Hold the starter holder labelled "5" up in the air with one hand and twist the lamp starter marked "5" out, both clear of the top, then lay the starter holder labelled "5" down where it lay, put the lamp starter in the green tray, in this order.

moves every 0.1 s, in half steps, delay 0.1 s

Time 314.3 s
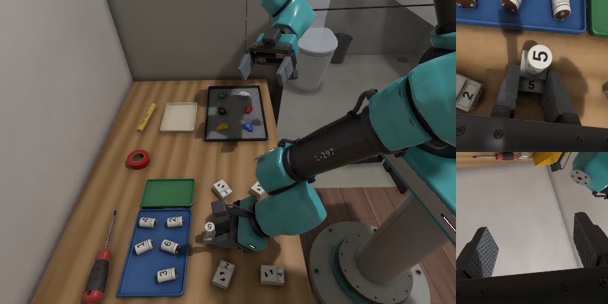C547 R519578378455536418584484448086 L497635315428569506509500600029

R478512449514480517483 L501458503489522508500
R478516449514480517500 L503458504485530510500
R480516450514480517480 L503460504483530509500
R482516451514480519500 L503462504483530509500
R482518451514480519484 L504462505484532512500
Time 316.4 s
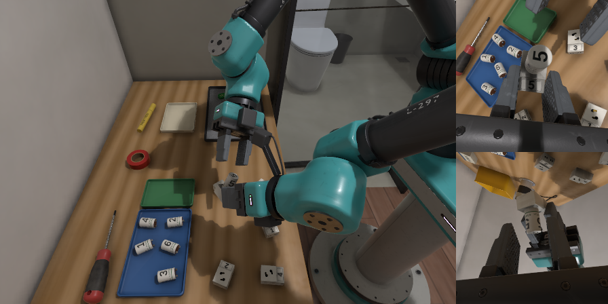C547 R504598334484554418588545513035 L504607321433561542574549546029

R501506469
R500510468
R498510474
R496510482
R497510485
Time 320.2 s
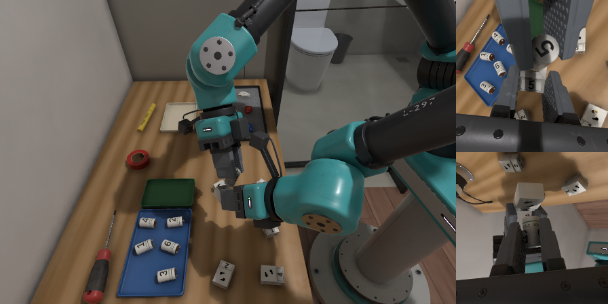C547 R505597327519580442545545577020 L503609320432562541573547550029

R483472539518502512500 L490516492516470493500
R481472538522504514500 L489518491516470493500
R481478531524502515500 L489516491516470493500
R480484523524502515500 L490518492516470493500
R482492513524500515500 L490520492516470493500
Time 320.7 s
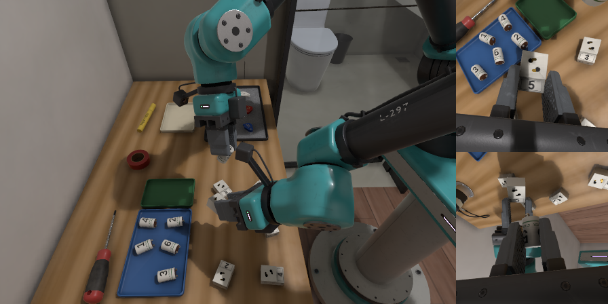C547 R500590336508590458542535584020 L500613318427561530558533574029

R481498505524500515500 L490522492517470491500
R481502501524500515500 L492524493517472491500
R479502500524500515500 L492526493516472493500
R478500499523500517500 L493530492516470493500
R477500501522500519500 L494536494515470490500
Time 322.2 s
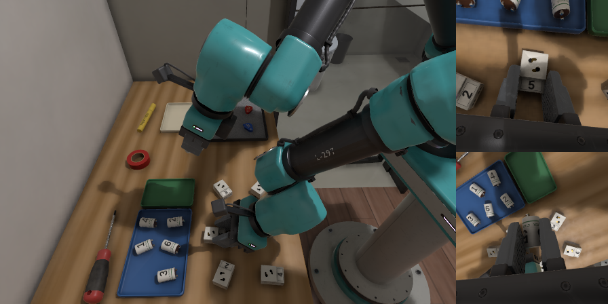C547 R486589338459590512529501596020 L497636315429570506509500600033

R489504503510490524500
R481512505510490524500 L500498500
R468528508507492524500 L504488500
R457544508505492524500 L511472497499500502500
R453558511503492520500 L522446489500500504500
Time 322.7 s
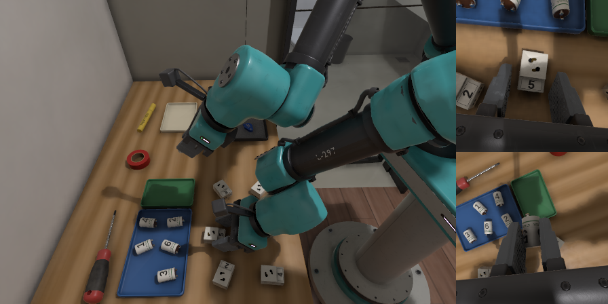C547 R480593340439578516522497598020 L498634315428570506509500600046

R456564510500494516500 L534424480500500504500
R460568510499494513500 L541416468502500505500
R464568507500494509500 L542422457502498505500
R467572507499494506500 L542428445502494505500
R471570507499494506500 L540438440500492504500
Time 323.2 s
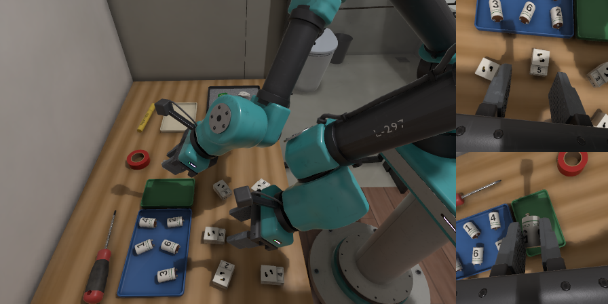C547 R469611342429569513517498599020 L507614306425566506507500600046

R478560506497496505500 L537452442501492503500
R484544505498498503500 L529466452501492503500
R492524502499498502500 L516482472
hold
R500500500
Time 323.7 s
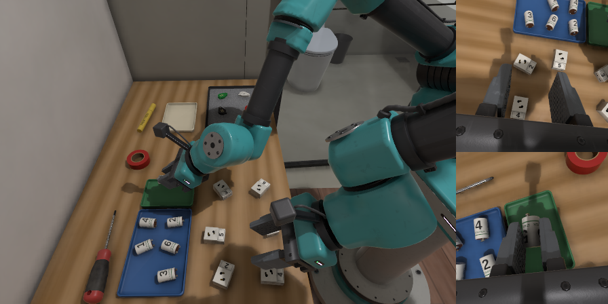C547 R464623343426567510514500599020 L514604295423564502502499600046

hold
R500504500
R497522501
R495540502
R495546502
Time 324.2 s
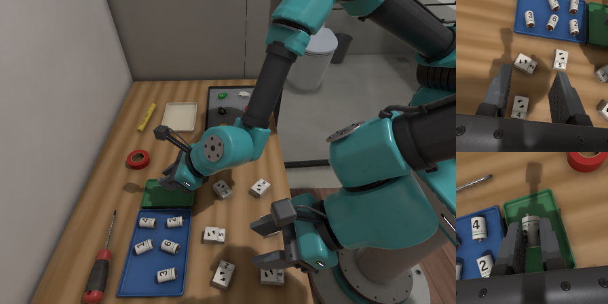C547 R464627343426567510514500599020 L514605295423564502502499600046

R497538501
R500530500
R500520500
R500512500
R500506500500500500518
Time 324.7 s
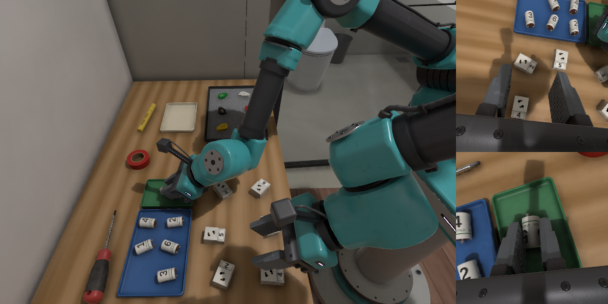C547 R463634343426567510514500599020 L514605295423564502502499600046

hold
hold
hold
hold
hold
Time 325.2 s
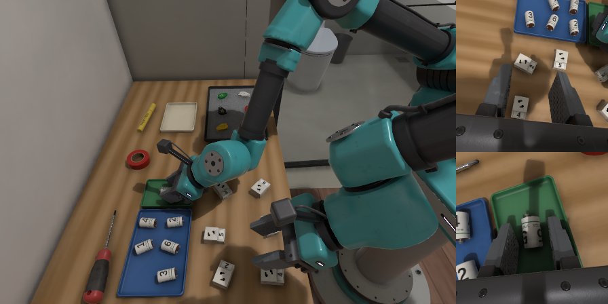C547 R463635343426567510514500599038 L514605295423564502502499600046

R504482500
R512462500500500500512
R523438496
R533422493501500498524
R542414494
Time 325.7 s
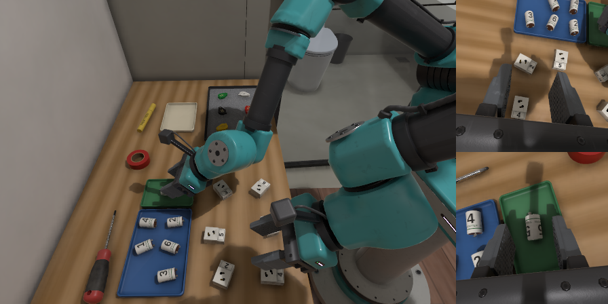C547 R468622343426567510513500599056 L514605295423564502502499600046

R547420494
R544434495
R537452495
R520476497
hold
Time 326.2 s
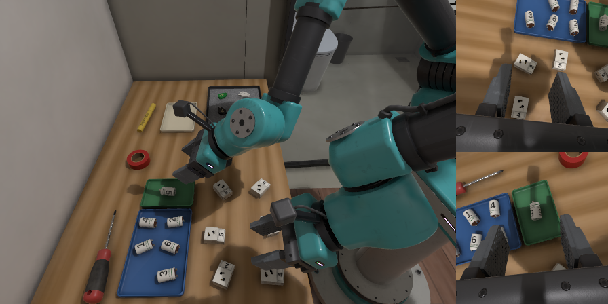C547 R478607341427567510513500599062 L514605295423564502502499600046

hold
hold
hold
R500500500
hold
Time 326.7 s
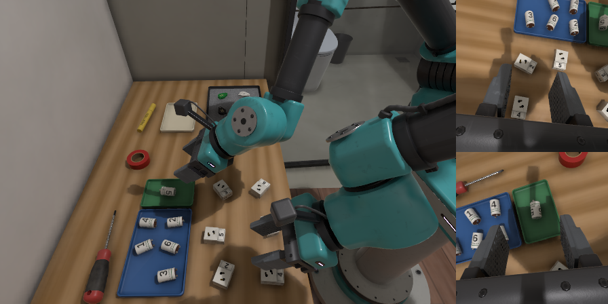C547 R478607341427567510514500599062 L514605295423564502502499600046

hold
hold
hold
hold
hold
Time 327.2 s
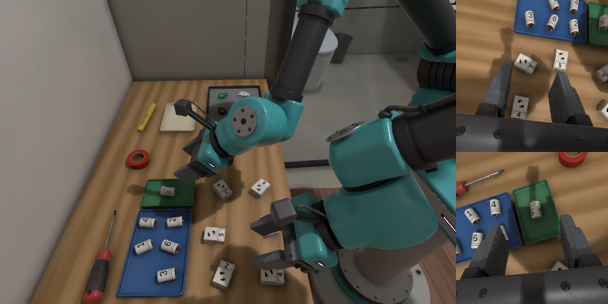C547 R478607341427567510514500599062 L514605295423564502502499600046

done
